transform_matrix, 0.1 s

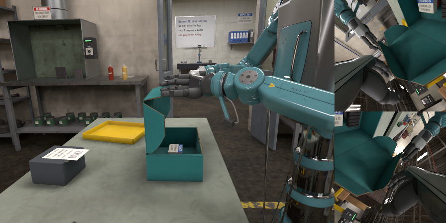R 495 -107 273, 99 -9 -7, 10 99 8, 53, tips 16 14 124, 21 79 125, 4 84 125. L 490 131 273, 99 14 -7, -14 99 -8, 53, tips 15 -14 124, 21 -80 126, 5 -84 125. Base. Camera 428 747 370, 9 -97 -25, -100 -9 -2
right matrix: -0.064 0.096 0.993 0.495 0.082 0.992 -0.091 -0.107 -0.995 0.076 -0.071 0.273; gripper: 0.053; thumb: 0.016 0.014 0.124; index: 0.021 0.079 0.125; middle: 0.004 0.084 0.125
left matrix: -0.061 -0.141 0.988 0.490 -0.085 0.987 0.135 0.131 -0.994 -0.076 -0.073 0.273; gripper: 0.053; thumb: 0.015 -0.014 0.124; index: 0.021 -0.080 0.126; middle: 0.005 -0.084 0.125
base: 0.000 0.000 0.000

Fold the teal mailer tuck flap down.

right matrix: -0.203 0.119 0.972 0.505 0.150 0.985 -0.089 -0.110 -0.968 0.128 -0.218 0.293; gripper: 0.031; thumb: 0.016 0.022 0.122; index: 0.021 0.076 0.124; middle: 0.004 0.080 0.124
left matrix: -0.197 -0.165 0.966 0.500 -0.160 0.978 0.134 0.134 -0.967 -0.128 -0.219 0.293; gripper: 0.032; thumb: 0.016 -0.022 0.123; index: 0.021 -0.077 0.125; middle: 0.004 -0.080 0.124
